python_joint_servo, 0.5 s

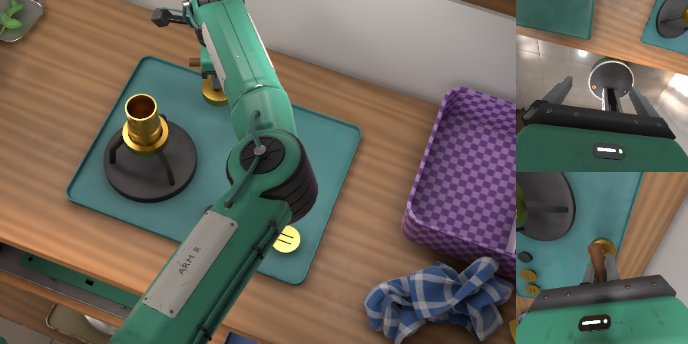R joints 94 17 -110 54 -76 77 -73, 771 -158 855, 0 0 -100, 95 31 0, 14. L joints 114 52 -84 126 -63 100 -102, 409 201 1099, -1 -1 -100, 0 -100 1, 110. Torso joints 565. Camera -34 -479 2095, 46 14 -88, 32 -95 2
right.servo_j([1.637, 0.300, -1.912, 0.949, -1.332, 1.342, -1.277])
right.gripper.move(0.014)
left.servo_j([1.989, 0.905, -1.470, 2.204, -1.098, 1.745, -1.784])
left.gripper.move(0.110)
torso.move(0.565)

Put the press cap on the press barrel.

right.servo_j([1.821, 0.362, -1.862, 1.142, -1.277, 1.484, -1.155])
right.gripper.move(0.008)
